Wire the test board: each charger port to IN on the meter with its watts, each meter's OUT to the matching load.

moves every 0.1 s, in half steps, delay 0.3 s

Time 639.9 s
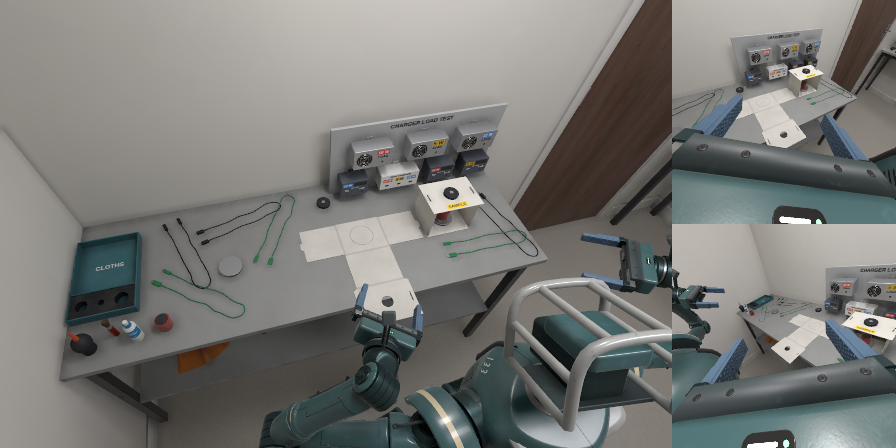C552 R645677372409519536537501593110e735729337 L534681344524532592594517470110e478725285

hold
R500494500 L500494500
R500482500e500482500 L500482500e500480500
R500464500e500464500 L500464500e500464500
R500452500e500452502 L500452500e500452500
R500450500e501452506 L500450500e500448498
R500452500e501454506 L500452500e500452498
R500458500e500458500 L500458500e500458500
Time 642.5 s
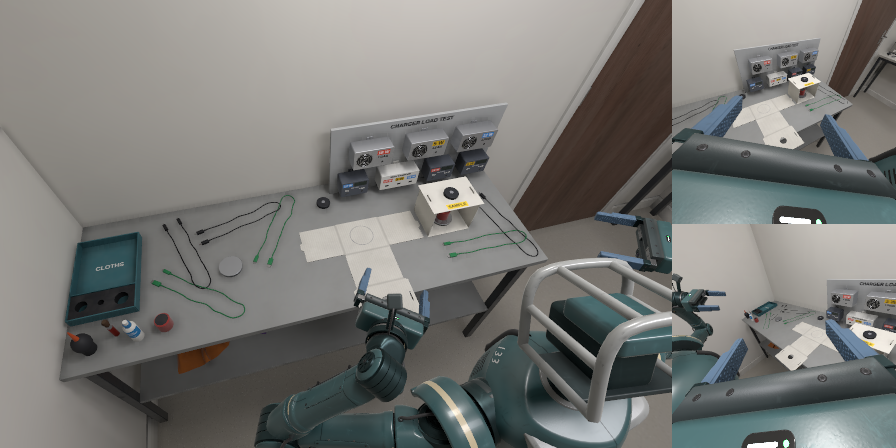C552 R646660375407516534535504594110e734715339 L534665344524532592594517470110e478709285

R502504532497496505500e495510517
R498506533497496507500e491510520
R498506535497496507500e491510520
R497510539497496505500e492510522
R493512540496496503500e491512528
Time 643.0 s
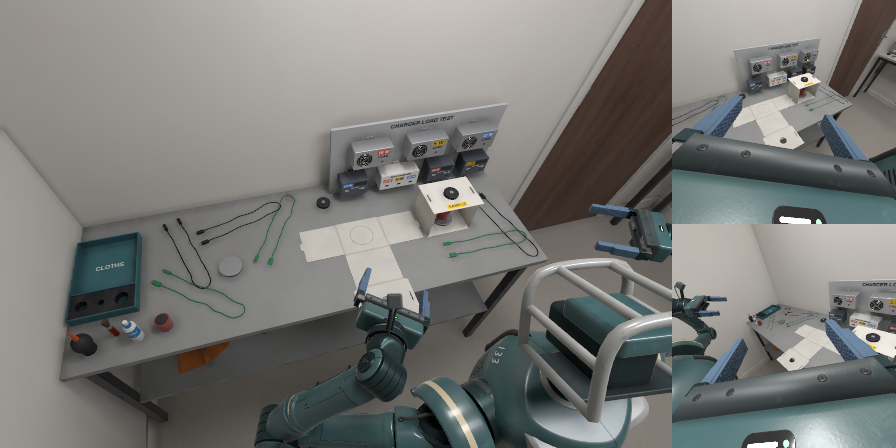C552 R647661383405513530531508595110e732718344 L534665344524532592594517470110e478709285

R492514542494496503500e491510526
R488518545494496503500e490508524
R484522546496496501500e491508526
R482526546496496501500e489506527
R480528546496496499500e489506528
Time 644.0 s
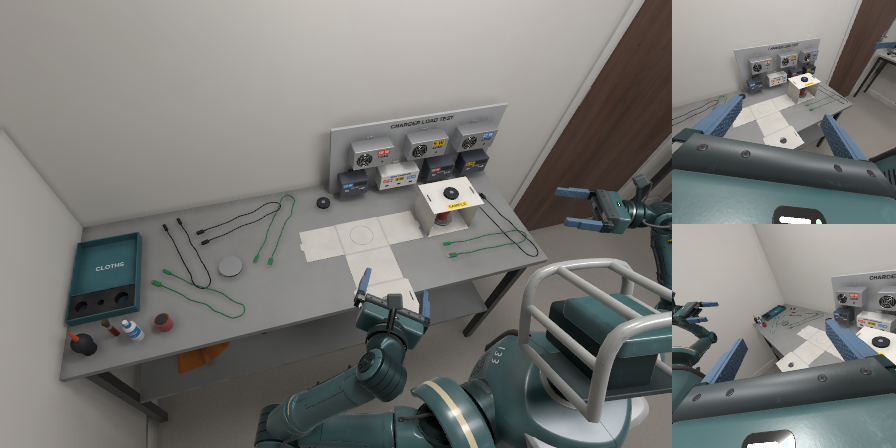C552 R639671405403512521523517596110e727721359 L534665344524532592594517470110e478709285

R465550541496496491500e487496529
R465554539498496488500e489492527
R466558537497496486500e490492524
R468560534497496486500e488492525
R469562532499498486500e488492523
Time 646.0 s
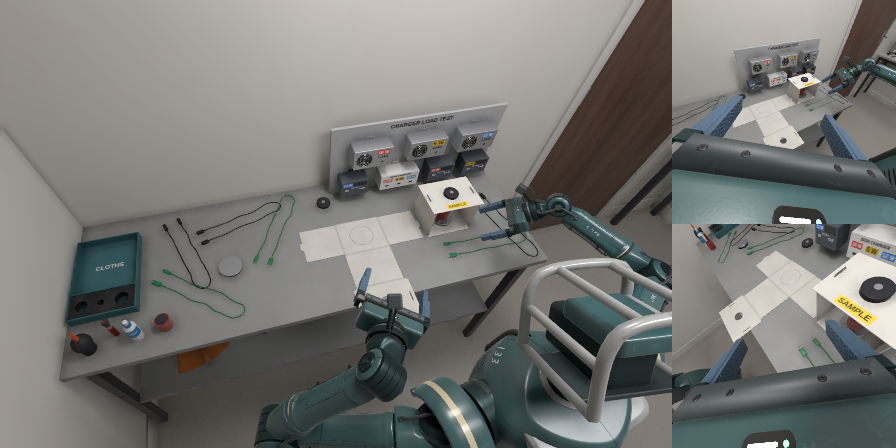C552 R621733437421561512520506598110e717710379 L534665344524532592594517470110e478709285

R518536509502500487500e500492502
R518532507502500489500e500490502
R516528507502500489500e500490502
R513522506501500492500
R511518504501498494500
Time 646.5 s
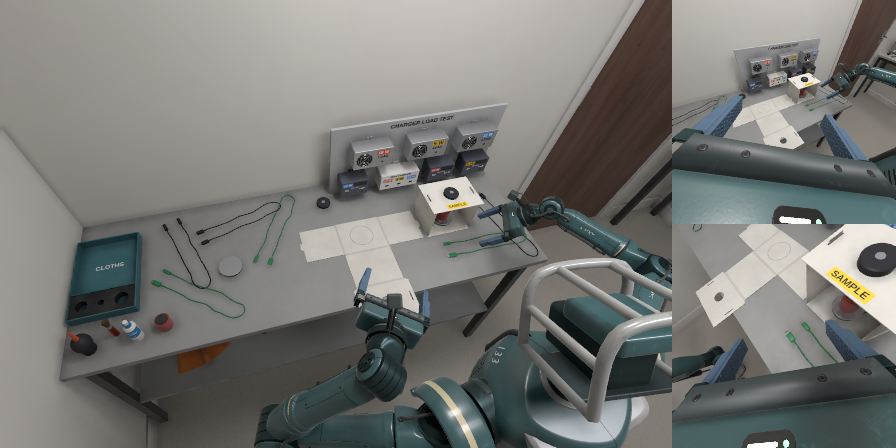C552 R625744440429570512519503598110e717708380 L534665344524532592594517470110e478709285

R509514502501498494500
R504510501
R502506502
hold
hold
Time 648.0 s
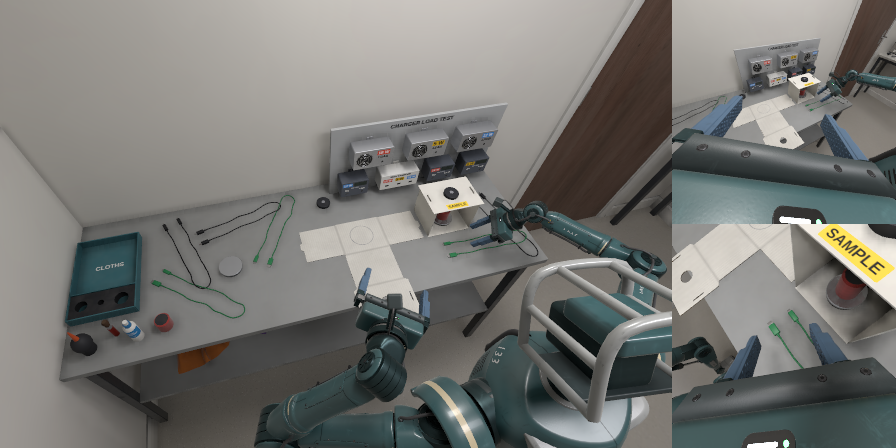C552 R622762448436576512519500598060e709713387 L534665344524532592594517470110e478709285

R490522510
hold
R498502502
hold
R500500500
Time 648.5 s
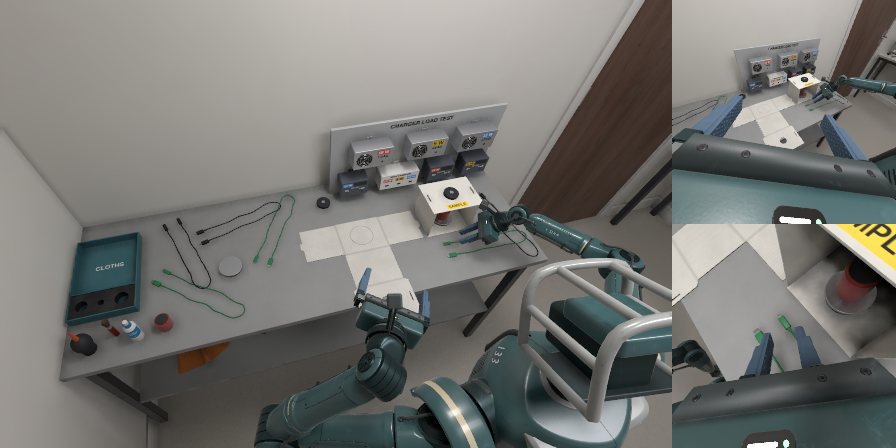C552 R618770452437576512519501598032e703717390 L534665344524532592594517470110e478709285

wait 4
R490508502
R480516504500502500500
R466528504500506498500
R463534507
R467532506502504500500
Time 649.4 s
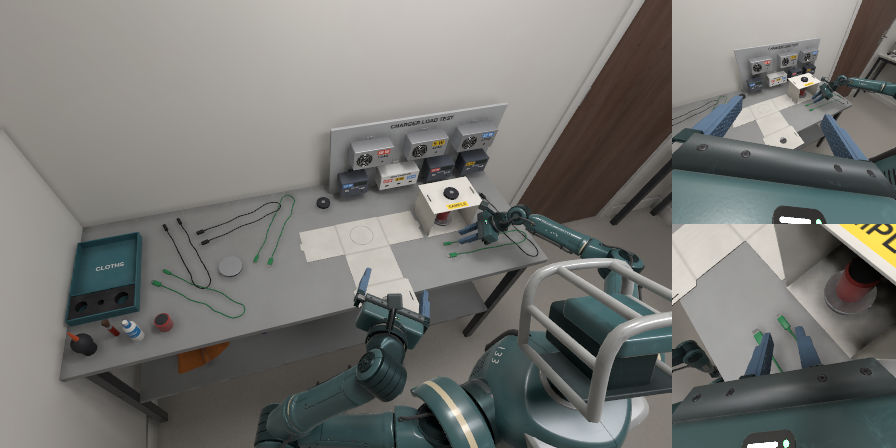C552 R617771452437576512519500598032e701718391 L534665344524532592594517470110e478709285

R480530504500504500500
R490524502
R498520500
R500514500
R500510498
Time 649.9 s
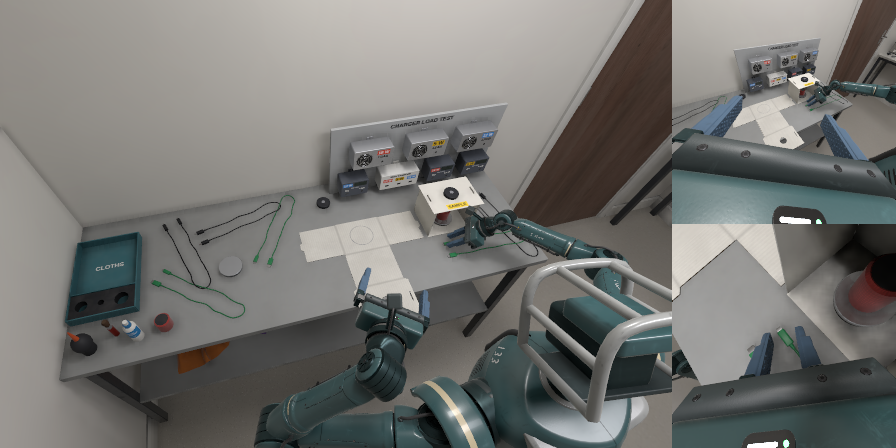C552 R609779453438577515524500597032e695722393 L534665344524532592594517470110e478709285

hold
R500508498500500500500
L500500502
hold
R500508500500500498468
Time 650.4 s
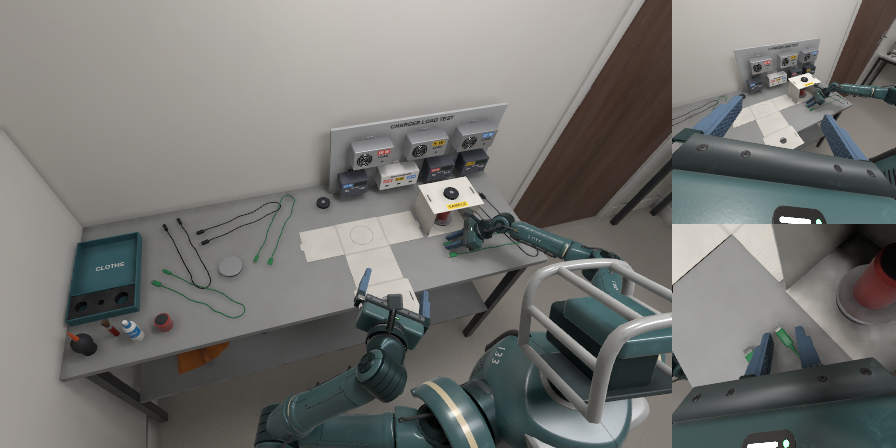C552 R609781453437576516524500597032e695723393 L534665344524532592594517470110e478709285

hold
R500508500
hold
hold
hold
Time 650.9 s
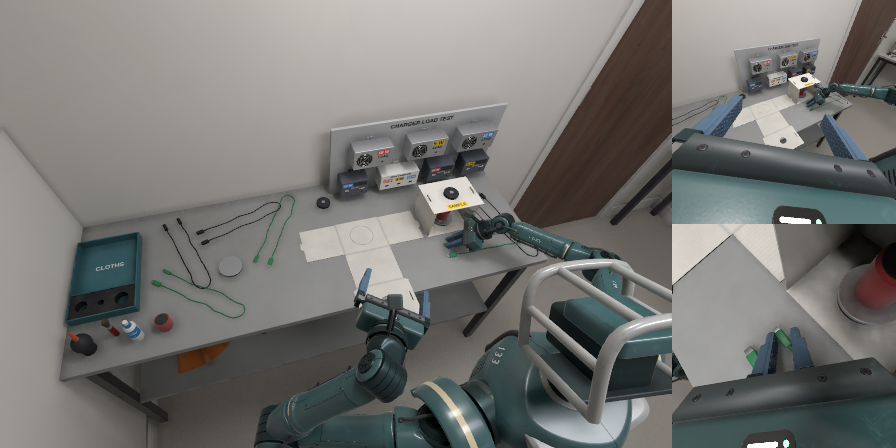C552 R609781453437576516524500597012e695723393 L534665344524532592594517470110e478709285

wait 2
R500502498
R499492494
R497474486500502500500
R493454485500506500500
R487442486500514500500
R478434492500520500500
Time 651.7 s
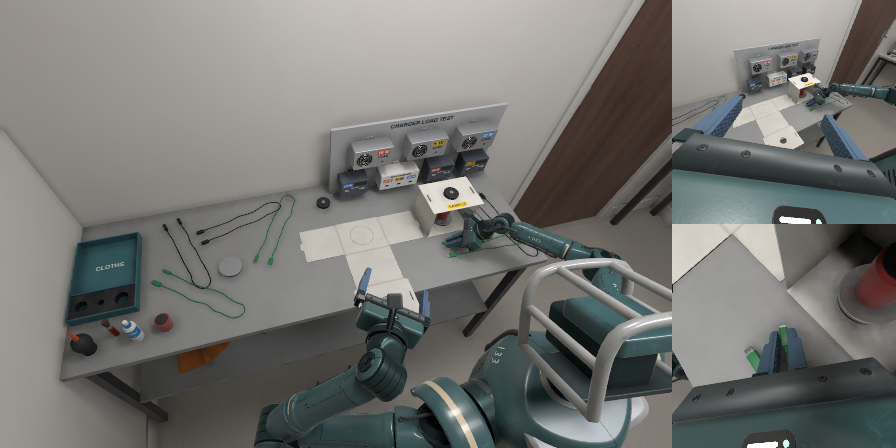C552 R609780452438577516524500597011e696721393 L534665345524532592594517470110e478709285

R471428499500528500500
R466426504500532500500
R460428505500536500500
R456434506500536502500
R449450508500536502500
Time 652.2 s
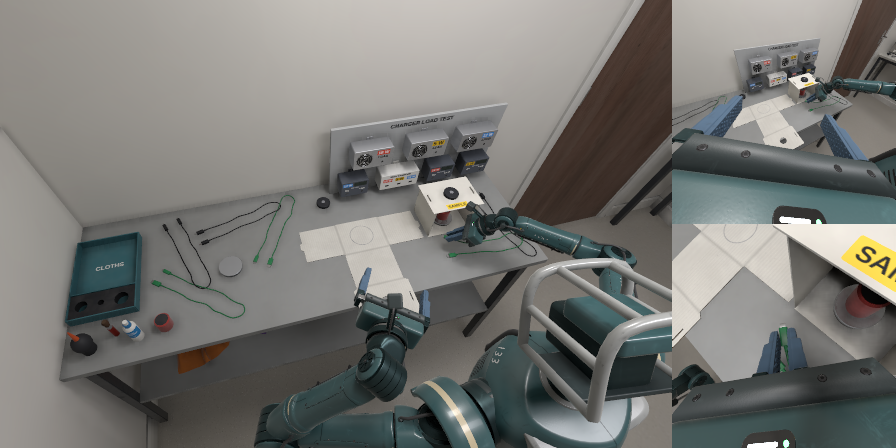C552 R604763450442577527541500591011e697714394 L534665344524532592594517470110e478709285

R438468507500536500500
R427484510500536500500
R421494511500536500500e408502529
R418500509500536500500e401500525
R420500509500536500500
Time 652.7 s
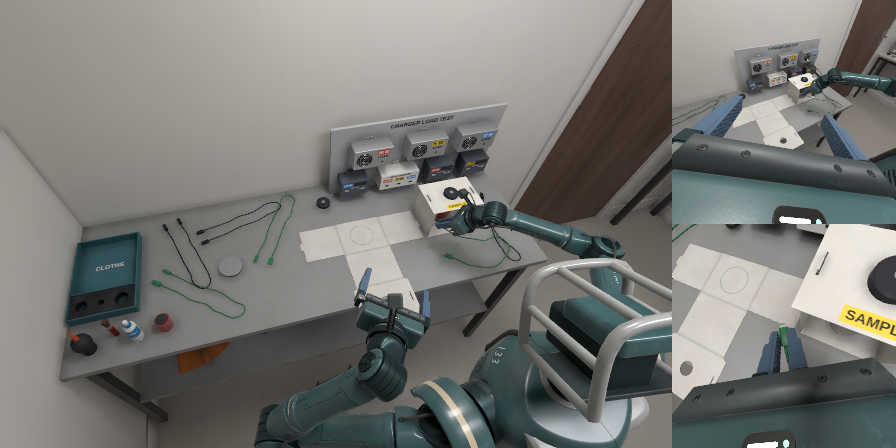C552 R590750452453577544568500574011e683713401 L534665344524532592594517470110e478708285

R424500508500534500500
R432500507500530500500
R450500505502522500500
R470500504502514502500
R486500503
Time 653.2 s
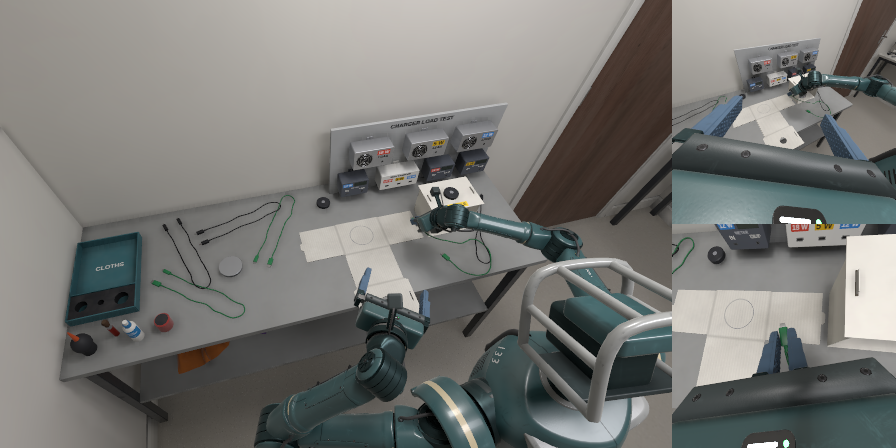C552 R569750454469577556587500549011e656713405 L534665344524532592594517470110e478709285

hold
hold
hold
hold
hold
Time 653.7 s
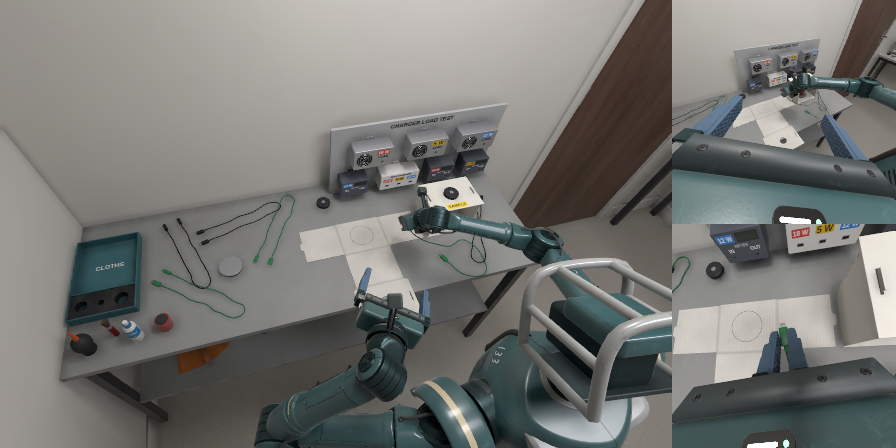C552 R563750455474576559591500541011e650713404 L534665344524532592594517470110e478709285

B502502499
B505507498
B510513496
B514518494
B518523492
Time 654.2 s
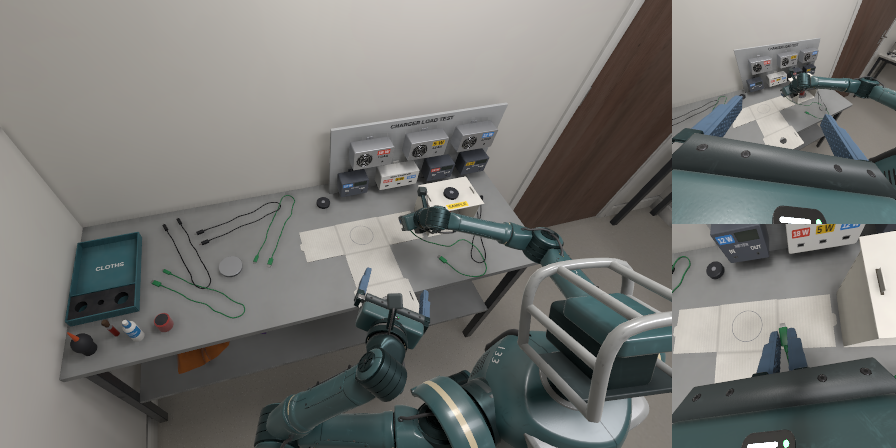C552 R563749455473576559591500541011e650713404 L533665345524532592594517470110e477709286

B521527491
B524531489
B527534488
B528536488
B529536488
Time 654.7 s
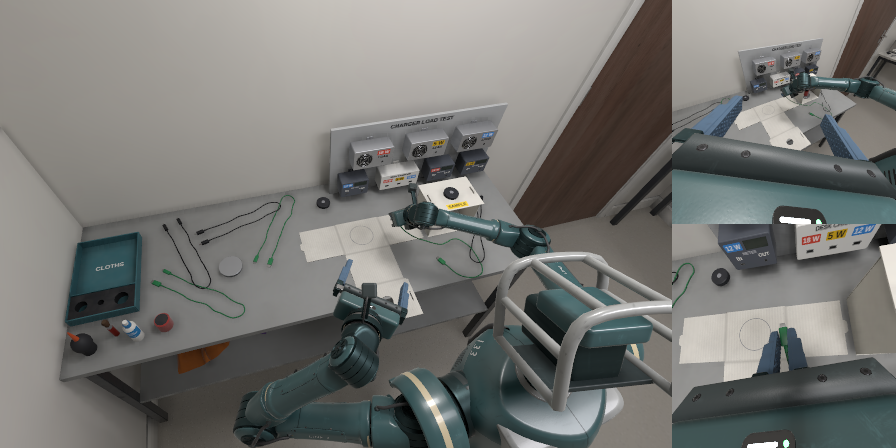C552 R553750460475576560592500538011e637713407 L521665350526532591593517467110e461709294

B529536488
B529536487
B527535488
B526533489
B523529490
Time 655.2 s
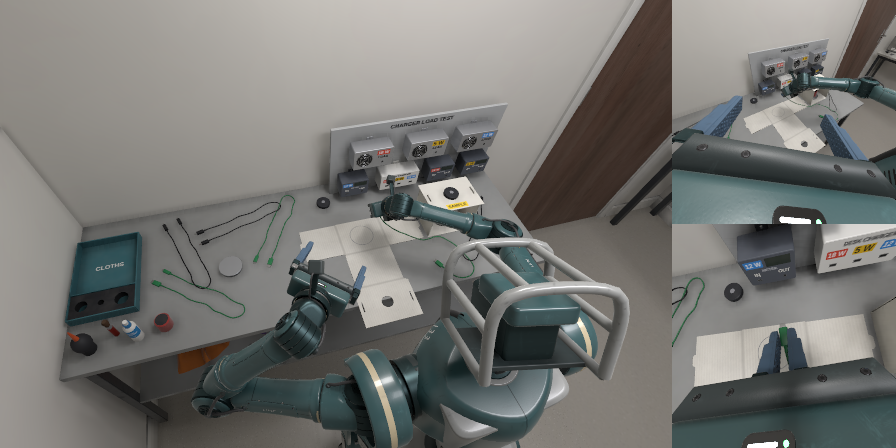C552 R537750469478576561594500534011e619713413 L500665361530532590591517463110e437709307

B520525491
B517521493
B513517494
B509512496
hold
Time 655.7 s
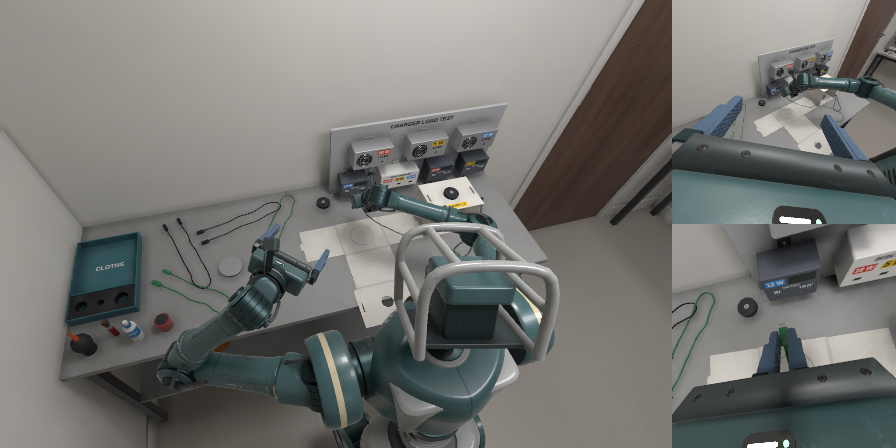C552 R525750477480576561595500530011e604713417 L483665371534532588590517459110e419709318

hold
hold
hold
hold
hold
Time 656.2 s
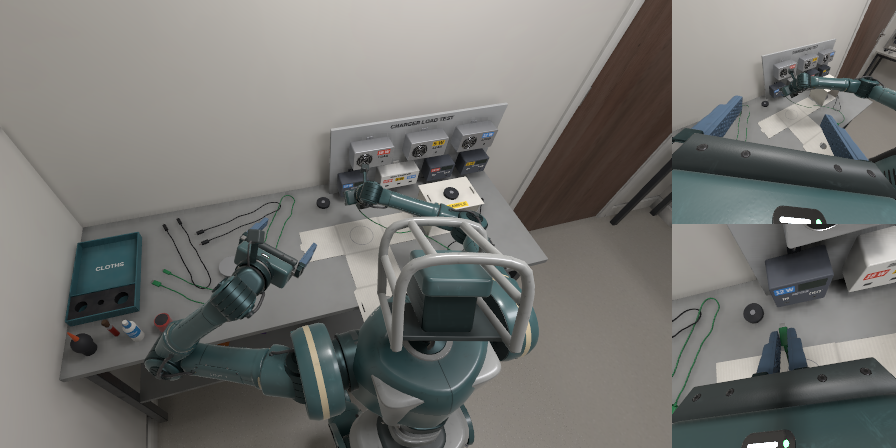C552 R521750479481576562596500530011e602713418 L478665373535532588589517459110e416709320

hold
hold
hold
hold
hold
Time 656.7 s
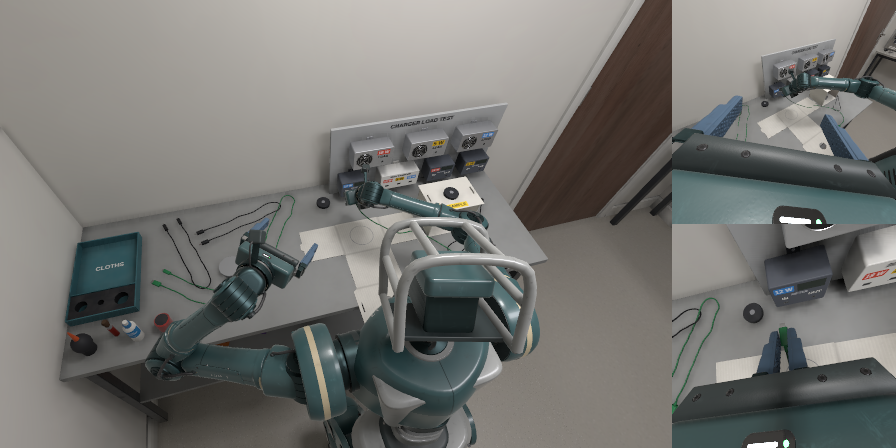C552 R521750479481576562596500530011e602713418 L478665373535532588590517459110e416709320

hold
hold
hold
hold
hold
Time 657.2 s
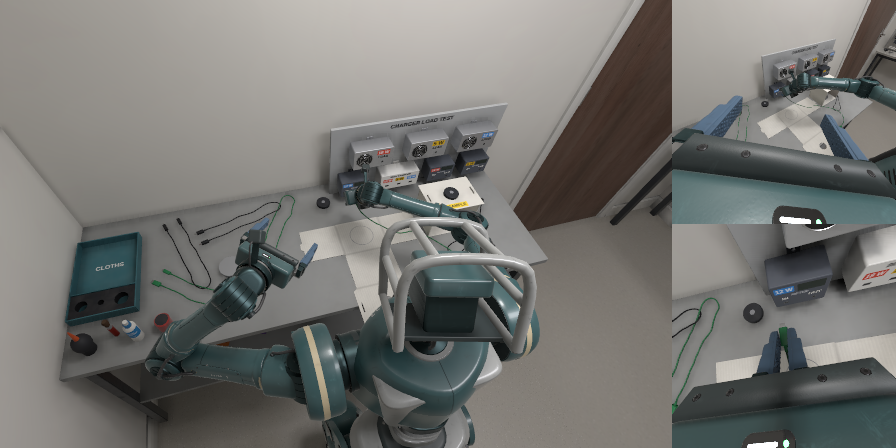C552 R521750479481576562596500530011e602713418 L478665373535532588590517459110e416709320

hold
hold
hold
R499508506
R498518513
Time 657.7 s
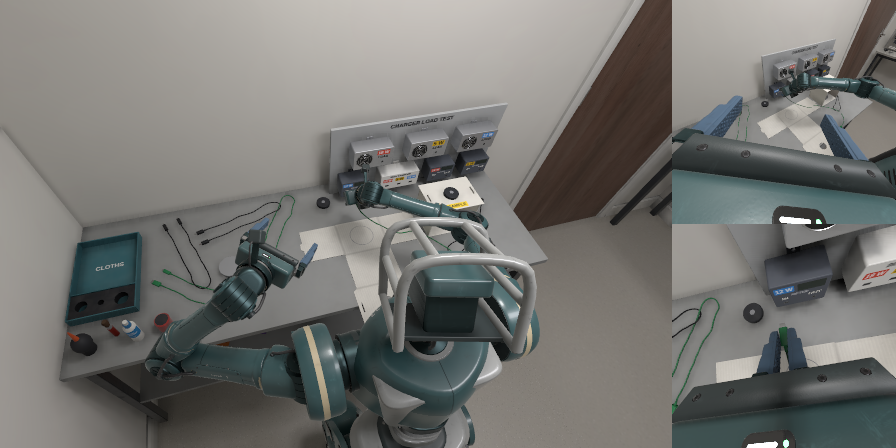C552 R521750479481576562596500530011e602713418 L478665373535532588590517459110e416709320

R496534523
R496548533500502500500
R495556540
R495558540
R494548534
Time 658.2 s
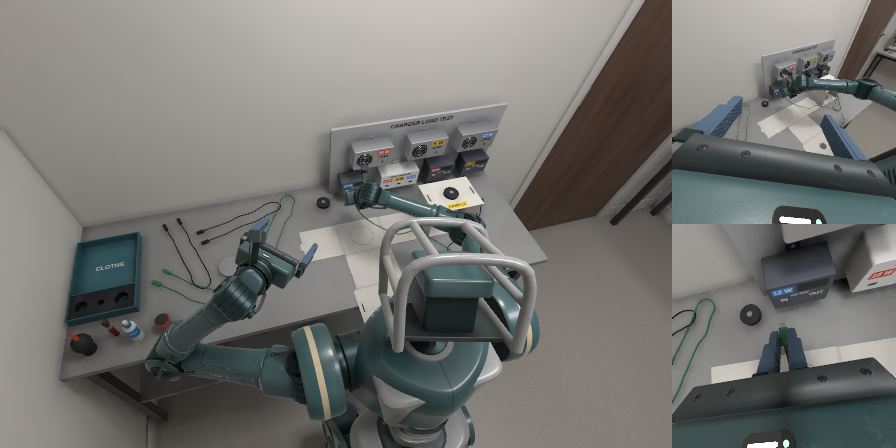C552 R521756484481577562596500529011e599716417 L478665373535532588590517459110e416709320

R495536525500500500500
R497522515
R498512509
hold
hold
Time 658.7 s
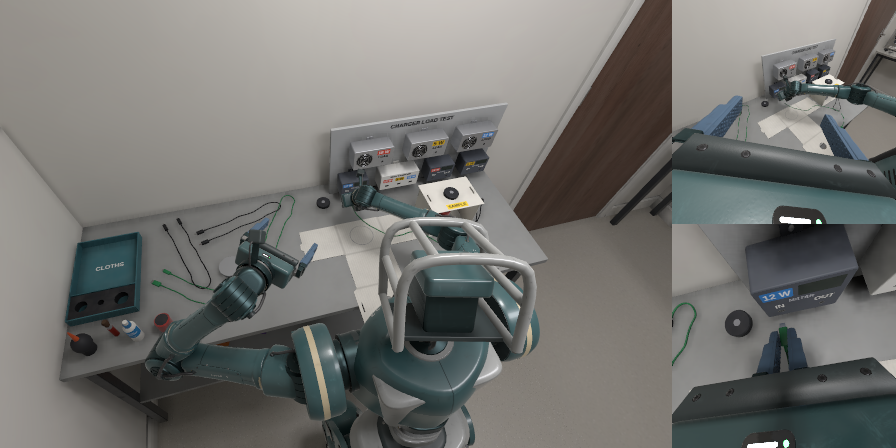C552 R519768491482577561596500529011e591719416 L478665373534532588590517459110e416709320

hold
hold
hold
hold
hold
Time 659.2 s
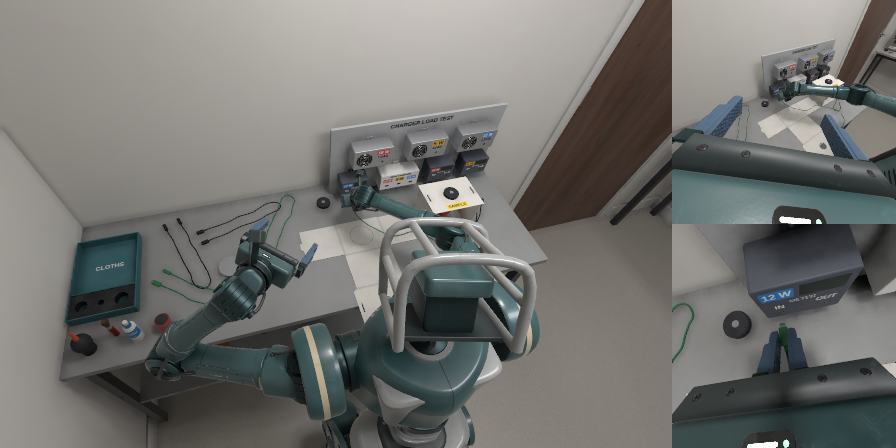C552 R519768492481577562596500529011e591719416 L478665373535532588590517459110e416709320

hold
hold
hold
hold
hold
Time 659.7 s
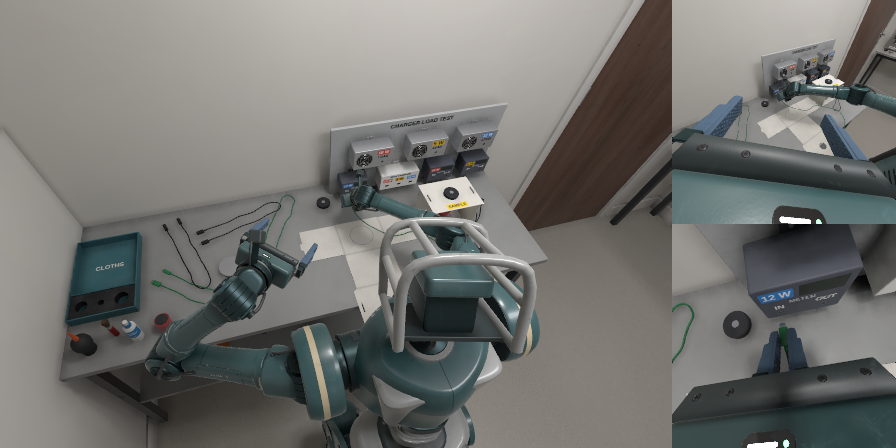C552 R519768492481577562596500529011e591719416 L478665373535532588590517459110e416709320

hold
hold
hold
hold
hold
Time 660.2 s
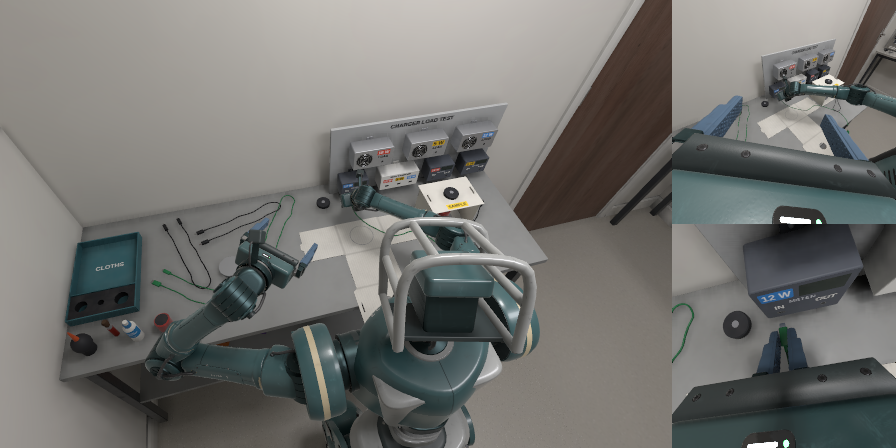C552 R519768492481577562596500529011e591719416 L478665373535532588590517459110e416709320

hold
hold
R499500506
R501502514
R499500516
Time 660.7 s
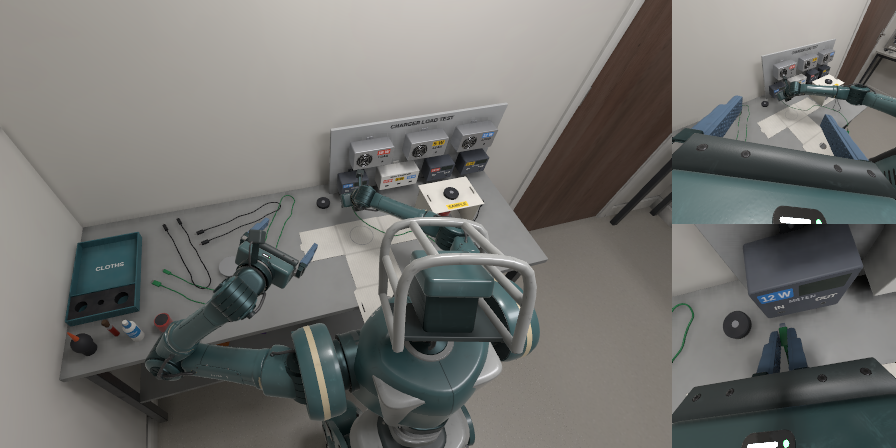C552 R519768492481577562596500529011e591719416 L478665373535532588590517459110e416709320

R497500517
R495500515
R496500513
R496500511
R498500511
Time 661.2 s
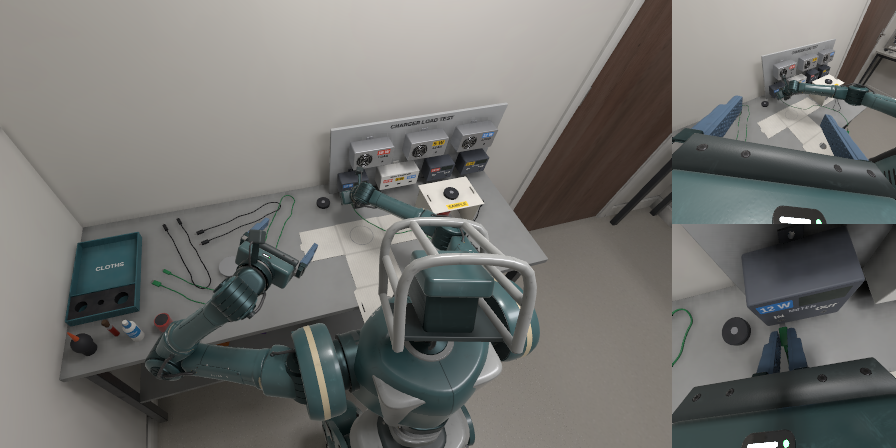C552 R519768496481577562596500529011e587718415 L478665373535532588590517459110e416709320

R498500509
hold
hold
R496500513
R495500519
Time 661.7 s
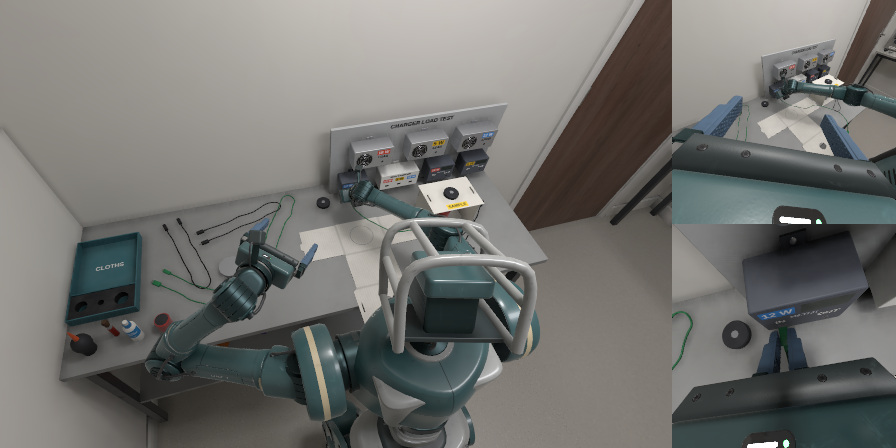C552 R518768497482577561596500528011e584718415 L478665373535532588590517459110e416709320

R494498523
R494498523
hold
R496498521
R498498513
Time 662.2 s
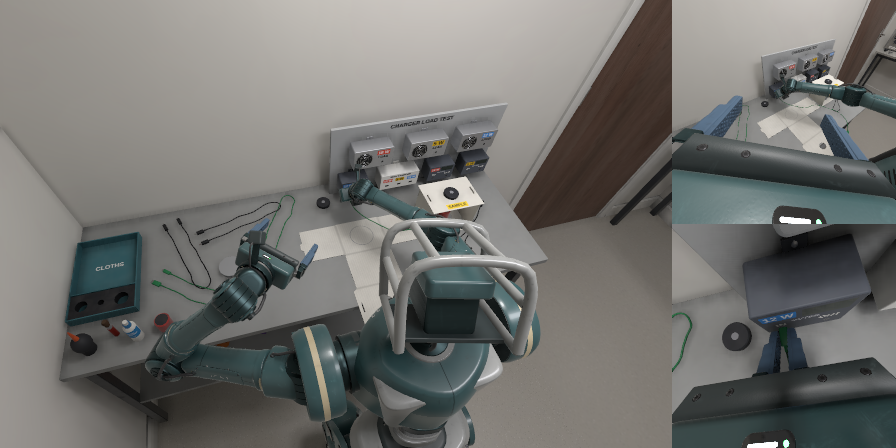C552 R518768498482578560596500528011e581717414 L479665372535532588589517459110e416709320

R499500504507500503510
R501500504506500501508
R499498504504500501500
R500500500
R502500498
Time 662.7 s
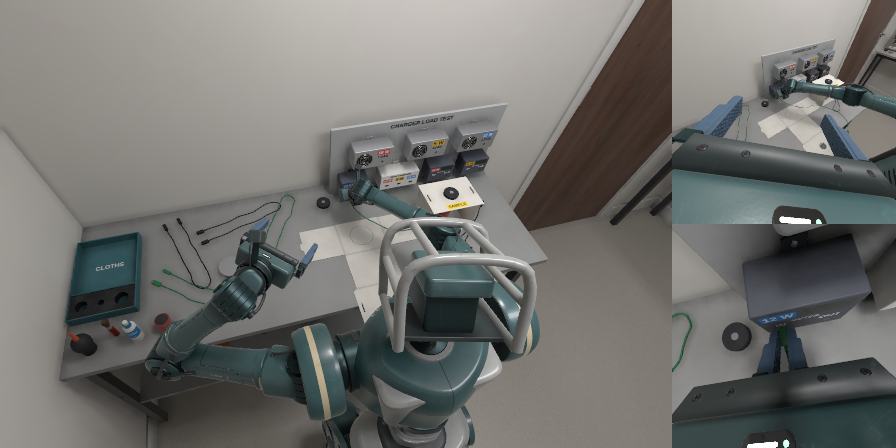C552 R518768498482577561596500528019e583717415 L478665373535532588590517459110e416709320

R504496487
R506490477
R509488472
R509490474
R505494483
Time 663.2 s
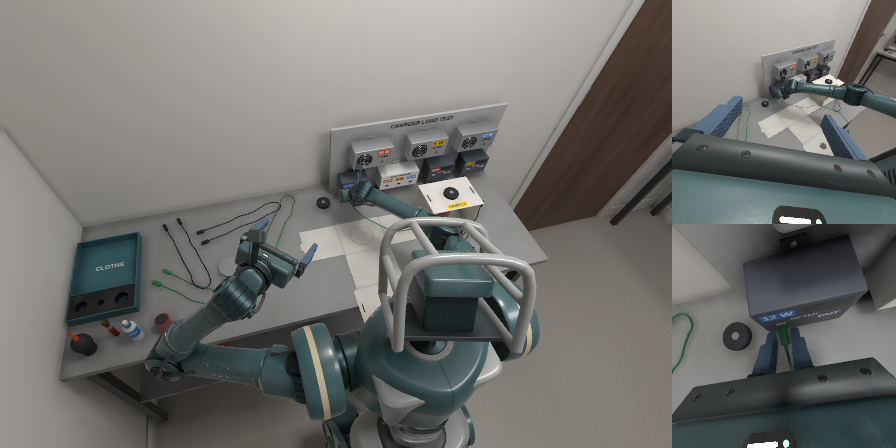C552 R518767496482577562596500528019e587718415 L478665373535532588590517459110e416709320

hold
hold
hold
R500494498 L507506503496498501476
R503484493502496500503 L516516507492494501460
R510466480507490503500 L531528513484490503460
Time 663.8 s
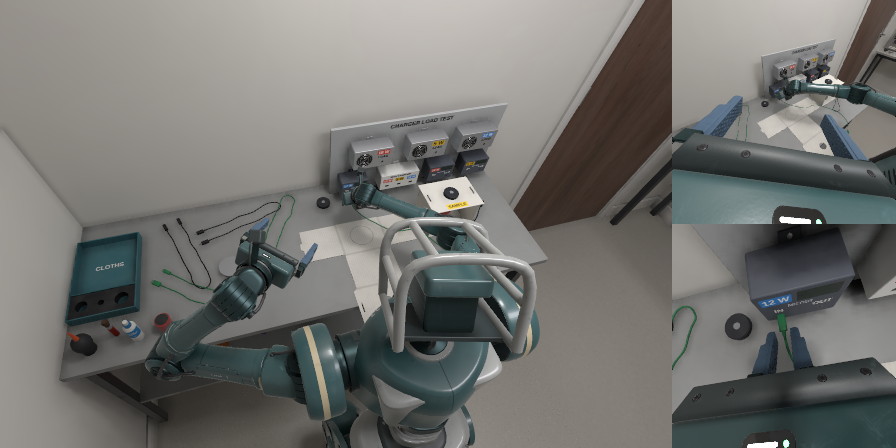C552 R520766492482577562596500528019e591718416 L478665373535532588590517459110e416709320

R520452466509484504504 L542538517476488504460
R529442450511478506500 L551544523470486504460
R535438439516472507500 L558548526468484504460
R536436432516470509500 L562552527469482506460e544426614
R538434432516468509500 L564552525467482506461e548422593
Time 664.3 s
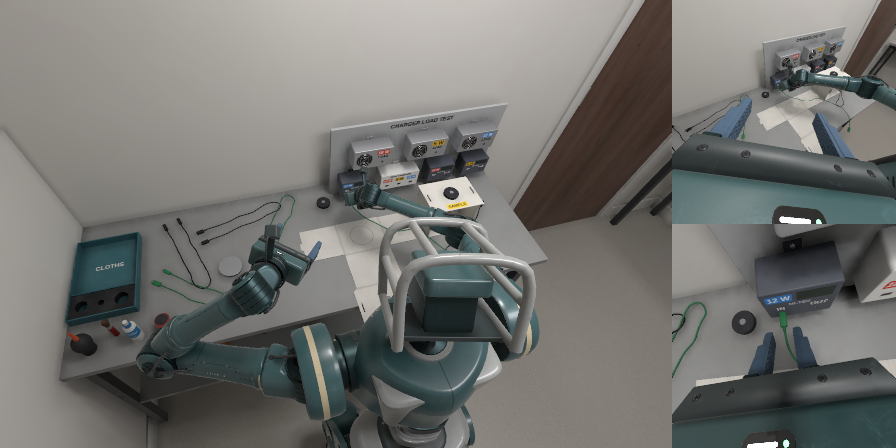C552 R522758487475573564593500536026e606717417 L485672376527545585592513464077e416695325

R538434430516468511500 L561550523466482504500e550422572
R537434428514468512500 L560548526466482502500e554426559
R537434428514466512500 L560550526465482500500e557438556
R538432430515466514500 L557552524465484500500e560462562
R536432430513468514500 L551554523465486500500e558480558
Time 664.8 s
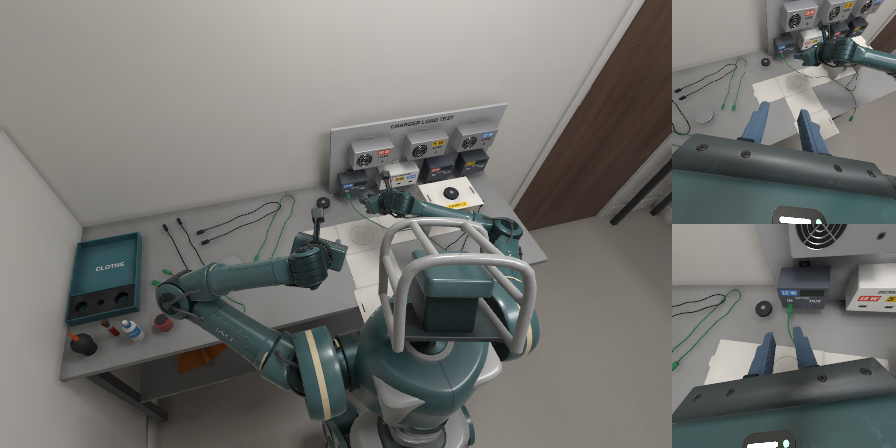C552 R533740468451560564580500561026e633713411 L502685383512570571597508476032e428675348

R536434432511468514500 L544558520467486498500e549486544
R533436435511470514500 L537560515469486498500e539494535
R530442442509472515500 L528556511473488499500e533508533
R523458457506480511500 L520542509479492498500e523514526
R515474473503486507500 L513526506487494498500
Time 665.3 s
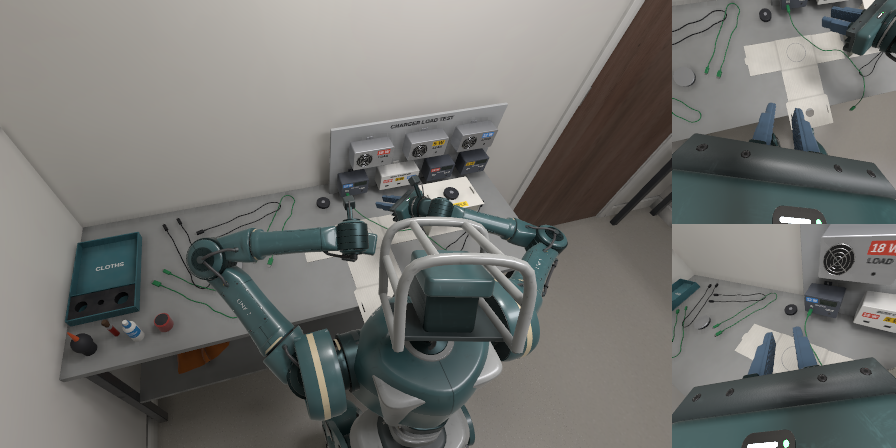C552 R543723450428545552559500581026e655705397 L516699390503588547599502489024e442669362

R506486487 L507514503494498499500
R501496496500498502500
L498500500
hold
hold
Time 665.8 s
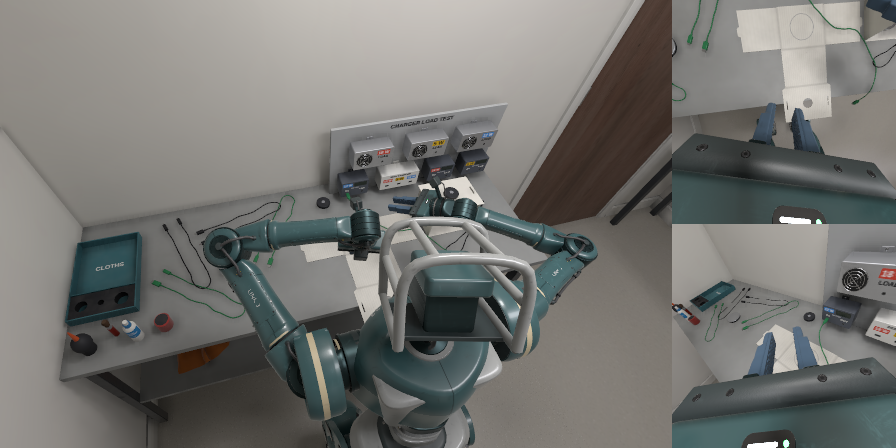C552 R547715441418538544547500588026e662702391 L520707392502594534600500495024e445671366

hold
B500499500
B500497500
B499493500
B499490501
B499487501
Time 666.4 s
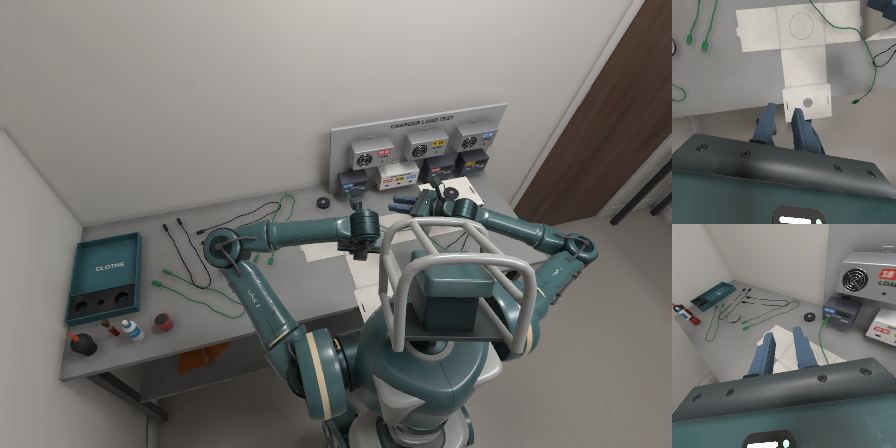C552 R548715441418537544547500588026e662702391 L520707392502594534600500494024e446671366

B500483501
B499480501
B499477502
B499475502
B499472502
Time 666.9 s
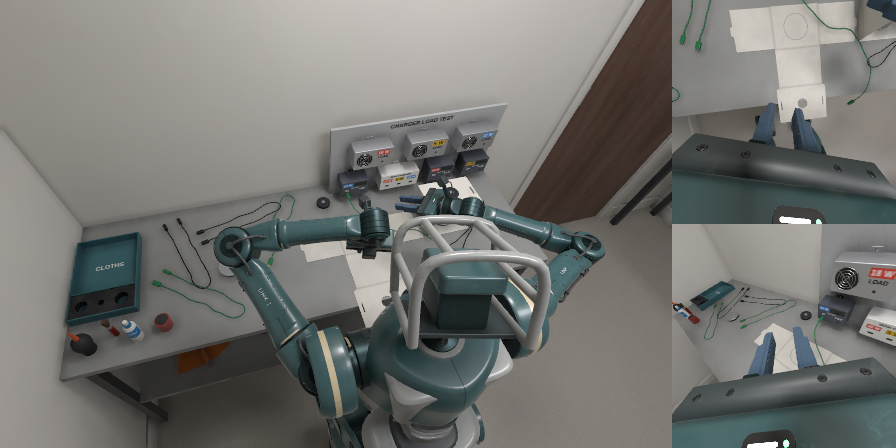C552 R555715443418538544547500588026e669702393 L527707393502594534600500495024e453671368

B498470502
B498467502
B498465502
B499464503
B499463503
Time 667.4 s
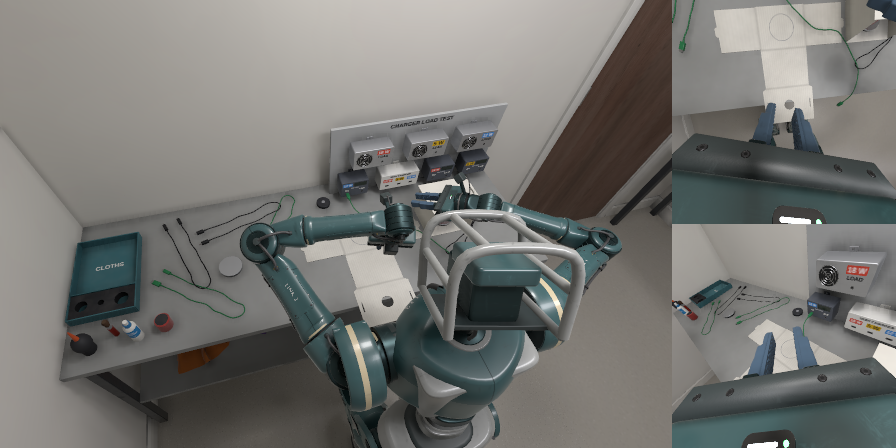C552 R568715447418537543546500589026e684702397 L542707397502594534600500496024e467671371

B498462503
B498461502
B498460502
B498460503
B498460503
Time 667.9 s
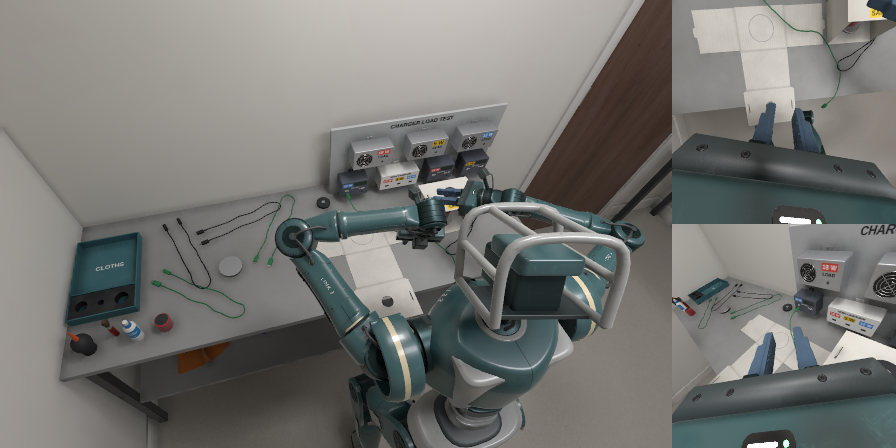C552 R587715452417537542546500589026e702702404 L560707402501594534600500497024e486671375

B498460503
B498461502
B498462502
B498464502
B498465503
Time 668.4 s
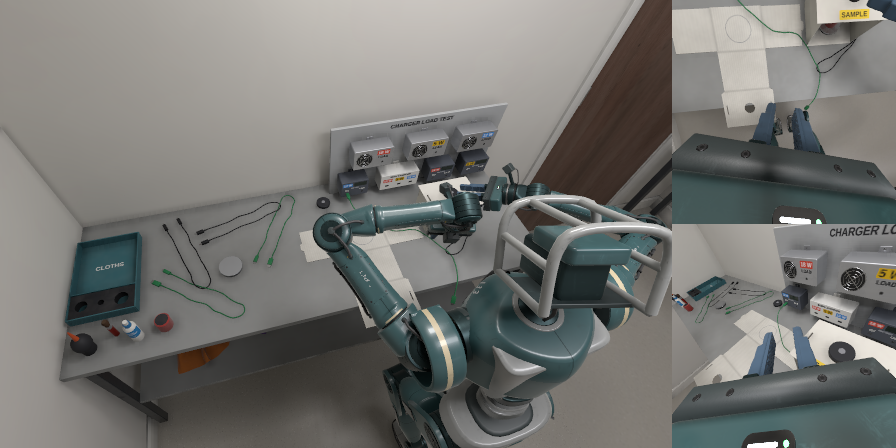C552 R606715458417537541545500589026e722702411 L580707407501594534600500498024e506671380

B499467503
B499469502
L500500500 B499472502
B499474502
B499477502
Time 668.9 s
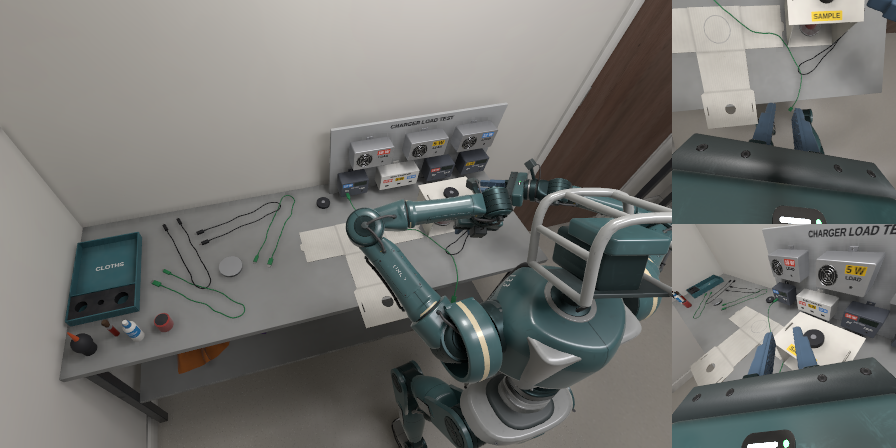C552 R622715463417537541544500590026e739702417 L597707412500594534600500498024e523671384

B499479501
R500500500 B499482501
B499486501
B499490501
B499493500
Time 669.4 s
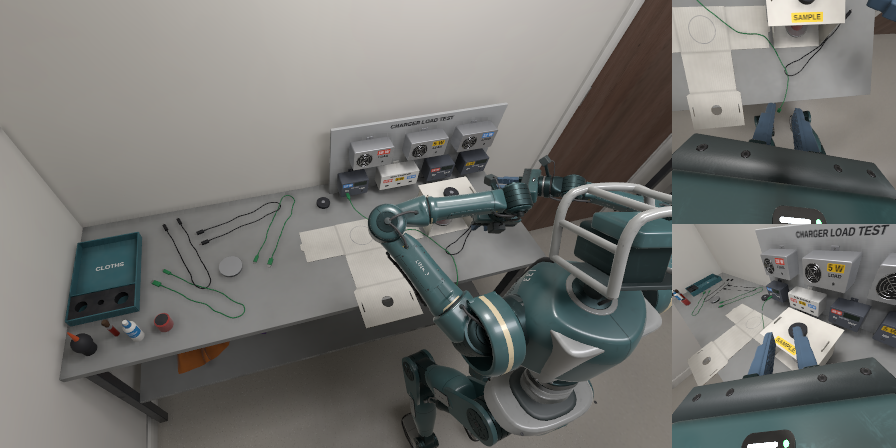C552 R633715466416537540543500590026e750702421 L608707415500594534600500499024e535671387

B500496500
hold
hold
hold
hold
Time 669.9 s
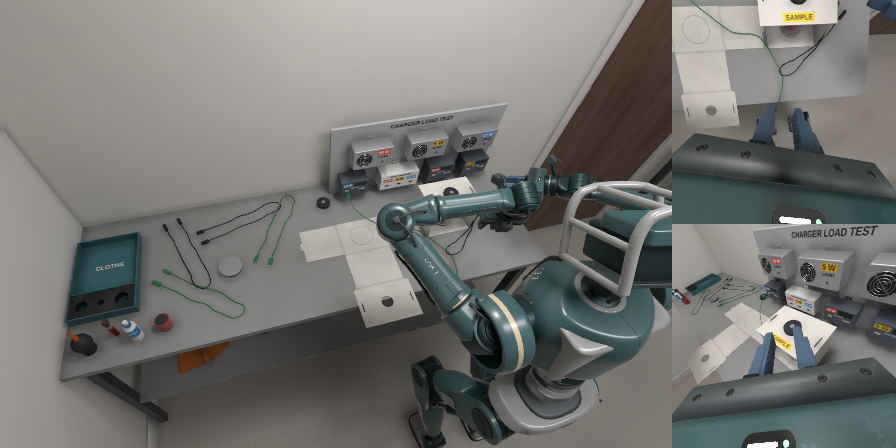C552 R637715467416537540543500590026e753702422 L611707416500594534600500499024e538671387

hold
hold
L500512500
L500526500
L500548500
L500566500
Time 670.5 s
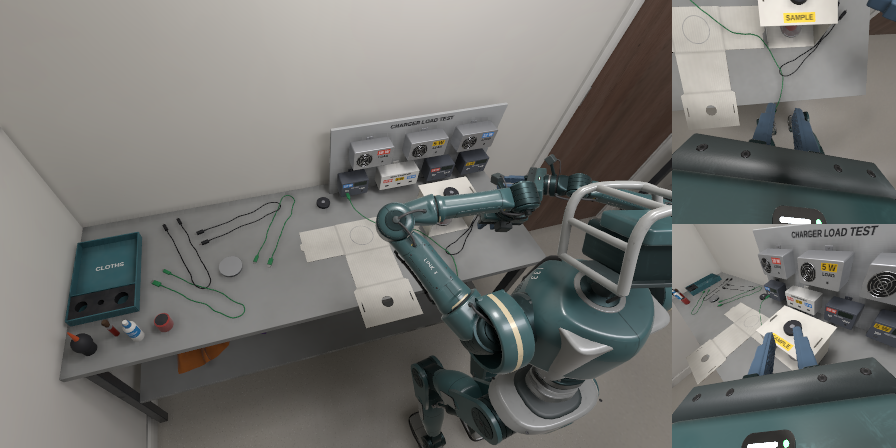C552 R636715467416537540543500590026e753702422 L611708416500594534600500499024e538671387

L502582498
L502592498
L502596498
L500596500
L502596500500502498500
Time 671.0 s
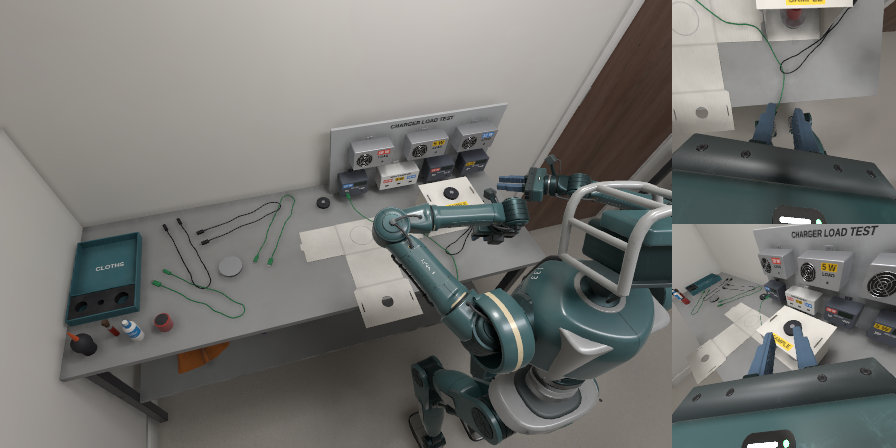C552 R636715467416537540543500590026e753702422 L611726416500594534600500499024e537681390

L502594500
Re498500500 L500594498e503550504
L502594498e507550503
L502586500e504548501
L500576500
